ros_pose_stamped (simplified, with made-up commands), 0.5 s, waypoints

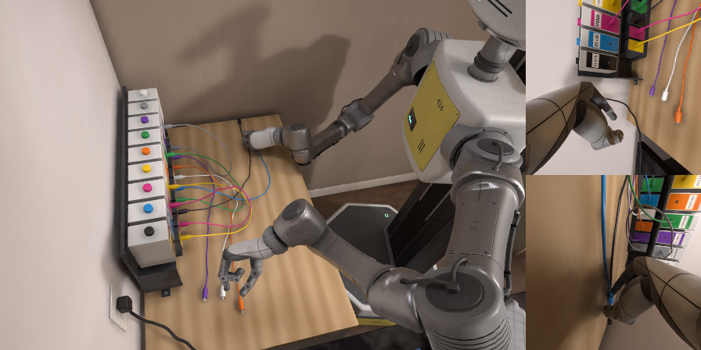R 603 -219 13, 38 -75 -54, 89 45 0, 12, tips 15 31 134, 16 72 136, 7 47 80, -11 44 71. L 606 418 175, 17 64 -75, -97 26 0, 12, tips 15 -31 134, 16 -70 136, 6 -47 80, -11 -43 71. Base. Camera 568 691 966, -2 -61 -79, -100 -3 4
right_pose: {position: {x: 0.6025, y: -0.2187, z: 0.0134}, orientation: {x: 0.463, y: 0.746, z: -0.250, w: 0.408}}
right_gripper: {position: 0.0124}
right_thumb: {thumb_x: 0.0153, thumb_y: 0.0309, thumb_z: 0.1340}
right_index: {index_x: 0.0159, index_y: 0.0716, index_z: 0.1358}
right_middle: {middle_x: 0.0070, middle_y: 0.0474, middle_z: 0.0799}
right_ring: {ring_x: -0.0107, ring_y: 0.0437, ring_z: 0.0712}
left_pose: {position: {x: 0.6058, y: 0.4179, z: 0.1751}, orientation: {x: -0.570, y: 0.740, z: 0.216, w: 0.283}}
left_gripper: {position: 0.0116}
left_thumb: {thumb_x: 0.0153, thumb_y: -0.0308, thumb_z: 0.1340}
left_index: {index_x: 0.0165, index_y: -0.0697, index_z: 0.1357}
left_middle: {middle_x: 0.0064, middle_y: -0.0474, middle_z: 0.0799}
left_ring: {ring_x: -0.0107, ring_y: -0.0432, ring_z: 0.0713}
base: {forward: 0.0000, left: 0.0000, turn_left: 0.000}

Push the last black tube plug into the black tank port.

right_pose: {position: {x: 0.6008, y: -0.2204, z: 0.0108}, orientation: {x: 0.463, y: 0.747, z: -0.252, w: 0.406}}
right_gripper: {position: 0.0104}
right_thumb: {thumb_x: 0.0148, thumb_y: 0.0303, thumb_z: 0.1340}
right_index: {index_x: 0.0167, index_y: 0.0677, index_z: 0.1350}
right_middle: {middle_x: 0.0069, middle_y: 0.0475, middle_z: 0.0804}
right_ring: {ring_x: -0.0107, ring_y: 0.0435, ring_z: 0.0707}
left_pose: {position: {x: 0.6059, y: 0.4179, z: 0.1752}, orientation: {x: -0.571, y: 0.740, z: 0.216, w: 0.283}}
left_gripper: {position: 0.0114}
left_thumb: {thumb_x: 0.0155, thumb_y: -0.0305, thumb_z: 0.1343}
left_index: {index_x: 0.0163, index_y: -0.0695, index_z: 0.1356}
left_middle: {middle_x: 0.0062, middle_y: -0.0474, middle_z: 0.0800}
left_ring: {ring_x: -0.0107, ring_y: -0.0433, ring_z: 0.0712}
base: {forward: 0.0001, left: 0.0000, turn_left: 0.000}
